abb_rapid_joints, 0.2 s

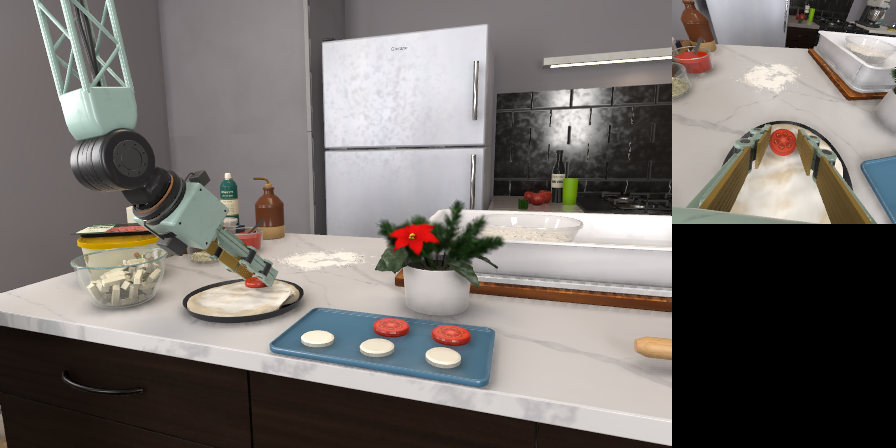R joints 55 40 133 137 43 6, 591 -528 49, 72 -22 -66, -28 -96 0, 51. Torso joints 161. Base. Camera -153 -986 286, 92 35 -17, 36 -93 -2
MoveAbsJ [55.1,39.5,133.0,136.9,43.3,6.5], vmax, fine, tool0;
g_MoveTo 51.0;
Set_torso [161.4];
Set_base [0.0,0.0,0.0];

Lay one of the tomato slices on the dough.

MoveAbsJ [55.5,40.3,132.9,136.4,44.0,6.4], vmax, fine, tool0;
g_MoveTo 50.2;
Set_base [0.0,-0.1,0.0];
